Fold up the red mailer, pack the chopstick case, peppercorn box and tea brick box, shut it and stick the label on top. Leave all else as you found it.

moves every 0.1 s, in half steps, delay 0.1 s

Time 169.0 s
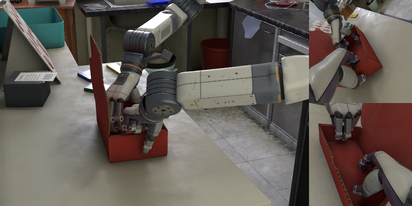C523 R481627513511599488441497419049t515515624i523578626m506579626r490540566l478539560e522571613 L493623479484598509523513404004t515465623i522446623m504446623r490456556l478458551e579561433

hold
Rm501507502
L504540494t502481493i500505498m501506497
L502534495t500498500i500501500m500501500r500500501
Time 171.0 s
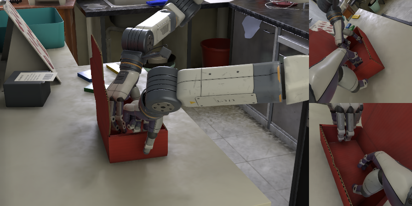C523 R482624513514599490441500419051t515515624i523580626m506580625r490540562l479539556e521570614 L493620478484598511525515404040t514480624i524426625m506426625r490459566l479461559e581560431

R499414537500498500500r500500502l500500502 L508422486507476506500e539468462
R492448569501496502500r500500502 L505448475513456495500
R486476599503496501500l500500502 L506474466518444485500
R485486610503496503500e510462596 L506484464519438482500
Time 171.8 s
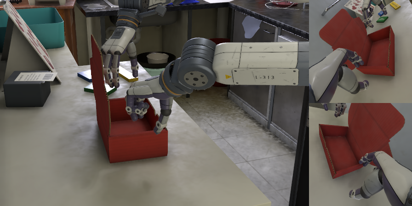C523 R478604543511599493445500417079t515500624i523594626m506594625r490541566l479539559e520557641 L495603467485597517575523438046t514483624i524423625m506422625r490460566l478461559e597551421

R457498603504494505500 L500486460518438480500
R452500601505492507500 L495490457518438480500
R445500599505492507500 L482494451520440480500
R442502596505492509500 L469500445520442480500
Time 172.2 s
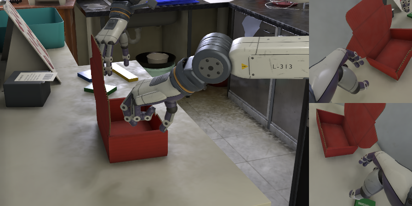C523 R471603561508600495448500415079t515500624i523594626m506594625r490541566l479539559e524548654 L496600460488597523595518473046t514483624i524423625m506422625r490460566l478461559e603548418

R443510587505492509500 L447506438520444480500
R448520579505492507500 L433510435520448480500
R461542557504494505500 L447508454513466484500
R476562534
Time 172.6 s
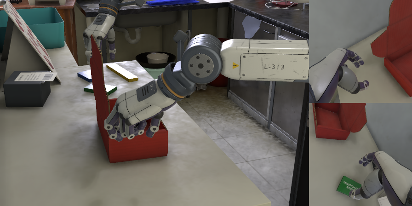C523 R458604582502600499454500411079t515500624i523594626m506594625r490541566l479539559e525543659 L487600447491593535598503519046t514483624i524423625m506422625r490460566l478461559e597552421

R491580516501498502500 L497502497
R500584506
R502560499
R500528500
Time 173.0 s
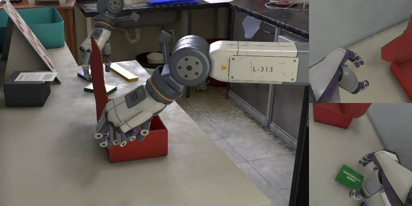C523 R455618586500600500455500411079t515500624i523594626m506594625r490541566l479539559e526548656 L484601445492593536597499524046t514483624i524423625m506422625r490460566l478461559e594553422

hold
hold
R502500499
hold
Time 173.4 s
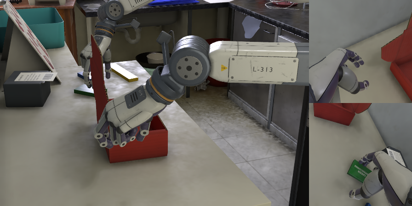C523 R455622586500600500455500411079t515500624i523594626m506594625r490541566l479539559e526550655 L484601445492593536597499524046t514483624i524423625m506422625r490460566l478461559e594553422

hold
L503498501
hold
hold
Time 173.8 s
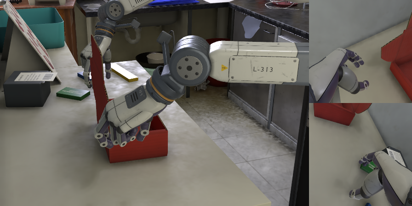C523 R455622586500600500455500411079t515500624i523594626m506594625r490541566l479539559e526550655 L484601445492593536597499524046t514483624i524423625m506422625r490460566l478461559e594553422

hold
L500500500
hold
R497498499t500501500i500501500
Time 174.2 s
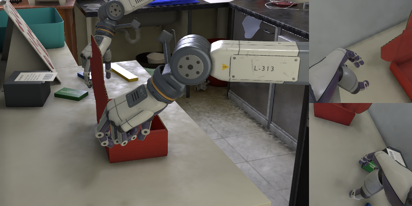C523 R455622586500600500455500411079t515500624i523594626m506594625r490541566l479539559e526550655 L485600445492593536597499524046t514483624i524423625m506422625r490460566l479461559e594553422

R483486489500498500500t500507501i500498500m500497500r500500499
R463476475t500502500
R443480461500496500500t500508500i500497500m500496500l500500499
R433496452502494499500t500499500i500499500m500499500l501500500e446508435
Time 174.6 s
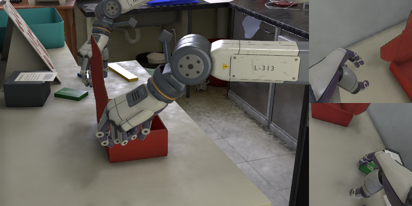C523 R452620584500600500456500410074t515504625i523592626m506592625r490541566l479539559e524550653 L485600445492593536597499524046t514483624i524423625m506422625r490460566l478461559e594553422

R436512455500494500500
R446522463501496502500l500500501
R471520479
R488508492
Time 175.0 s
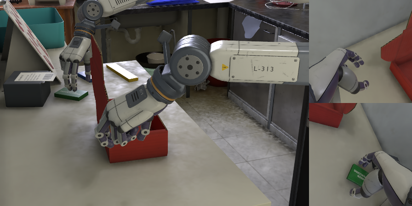C523 R440621575500600500459500409073t515503625i523591626m506591625r490541566l479539559e514552639 L484600445492593536597499524046t514483624i524423625m506422625r490460566l478461559e594553422

R498500501500500500500
hold
hold
R499512498t500503500i500496500m500495500
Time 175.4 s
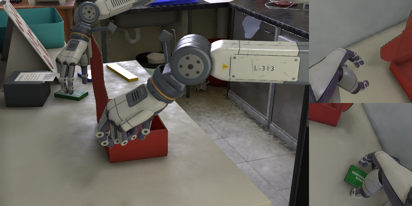C523 R438622574500600500460500409074t515503625i523591626m506591625r490541566l478539560e513553637 L485600445492593536597499524046t514483624i524423625m506422625r490460566l479461559e594553422

R500524500
R500530500i500496500m500496500
R500528500501498502500t500500499i500501500m500499500
R499518496t500505500i500498500m500497500l500500499
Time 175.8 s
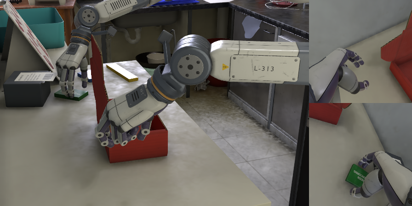C523 R438626574500600500459500409067t515505625i523588626m506586625r490541566l478539560e513554635 L485600445492593536597499524046t514483624i524423625m506422625r490460566l478461559e594553422

R498508494t500502500i500499500m500499500l501500500
Rt500506500i500496500m500497500l500500499
Rt500499500i500499500m500502500l500500501
Rt500499500
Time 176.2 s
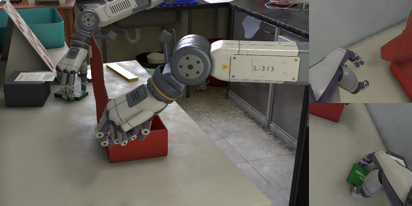C523 R438628573499600500460500408062t515508625i523586626m506585625r490541566l479539559e513555633 L485600445492593536597499524046t514483624i524423625m506422625r490460566l478461559e594553422

Ri500501500m500502500r500500501
hold
Rt500504500i500496500m500495500
hold
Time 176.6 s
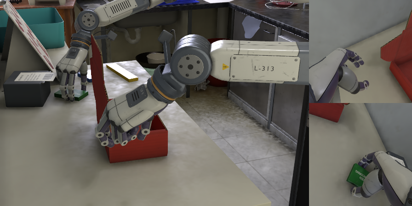C523 R438628574499600500460500408064t515508625i523586626m506586625r490540566l479539560e513555633 L485600445492593536597499524046t514483624i524423625m506422625r490460566l479461559e594553422

Rt500504500i500496500m500495500
Rt500504500i500495500m500495500
Rt500504500m500495500
Rt500499500i500495500m500499500
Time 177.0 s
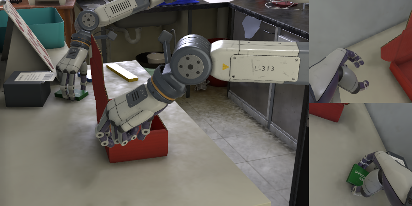C523 R438628574499600500460500408055t515511625i523581626m506581625r490540566l479539560e513555633 L485600445492593536597499524046t514483624i524423625m506422625r490460566l478461559e594553422

Rt500504500i500499500m500499500r500500499l500500499
R499500498499500498500t501511499i500497499m500496499r500500497l500501498
Rt501519498i500494499m500492498l501500497
Ri499492499r500500497l501501497
